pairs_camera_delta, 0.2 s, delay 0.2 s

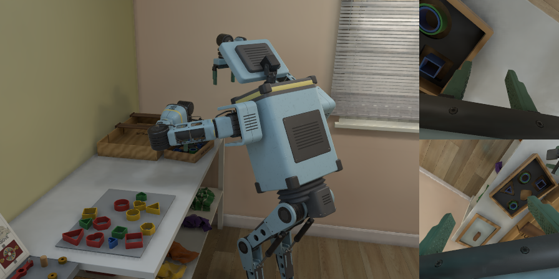R 77 -309 2084, -1 94 35, -80 20 -57, 110. L -124 37 2046, -1 94 35, 7 35 -94, 51. Base. Camera 841, 1 -94 -35

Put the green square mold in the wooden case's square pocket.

R: position x=+0 y=+0 z=+0 | L: position x=-31 y=+34 z=-92 rotation rx=-0.1 ry=+2.7 rz=+0.8 | base forward=+0 left=+0 turn_left=+0.0
